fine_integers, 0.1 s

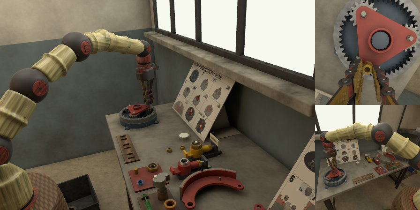R 793 241 905, 0 0 -100, -10 99 0, 18. Camera 21 -829 1432, 57 73 -39, 76 -64 -8
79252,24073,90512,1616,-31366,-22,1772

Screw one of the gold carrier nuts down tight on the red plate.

79268,24132,90207,1613,-31357,-33,921
